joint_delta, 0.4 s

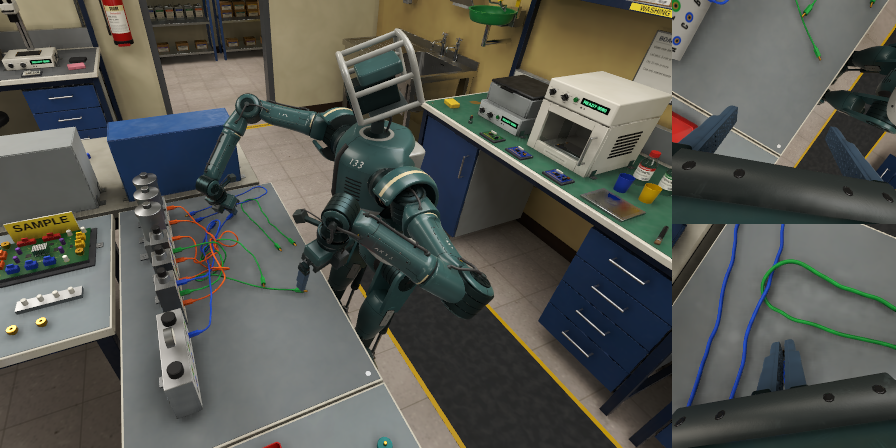R joints 106 34 -147 84 110 -76 172, 424 -359 24, -38 -34 -86, -68 73 1, 4. L joints 79 82 -48 122 113 -103 -24, 332 316 292, 9 -24 -97, -93 -36 1, 110. Torso joints 456. Base. Camera 576 900 940, -34 -71 -62, -91 41 3

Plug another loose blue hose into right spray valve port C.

R494493506497493500498496 L499500500500500501499500 B500500500
